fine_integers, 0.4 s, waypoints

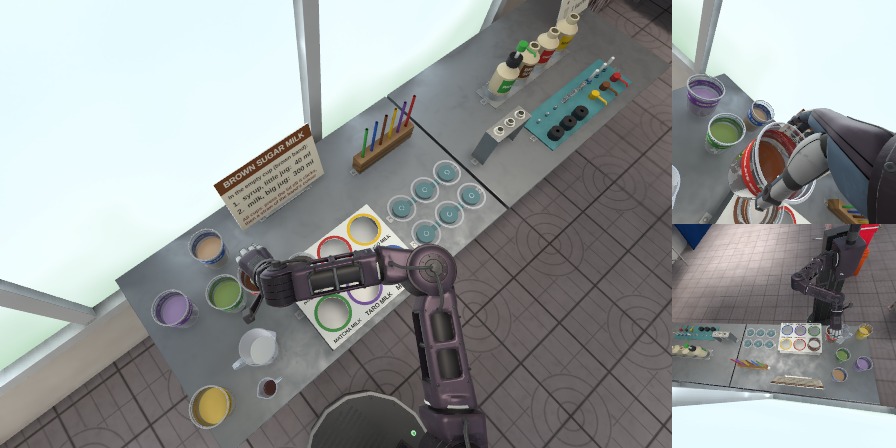R 566 -233 338, 0 1 -100, 98 -21 0, 81, tips 11 -10 103, 18 97 100, 2 88 104, -13 84 101, -24 95 81. Base. Camera 308 -147 1186, 20 -32 -93, -82 -58 2
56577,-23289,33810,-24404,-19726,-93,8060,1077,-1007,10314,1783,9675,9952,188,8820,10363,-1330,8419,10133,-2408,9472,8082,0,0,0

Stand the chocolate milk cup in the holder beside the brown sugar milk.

52513,-37684,34368,-26845,-16289,19,7469,840,376,10594,1786,9712,9889,258,7967,10406,-1249,7551,10192,-2380,9554,7921,3,-4,0
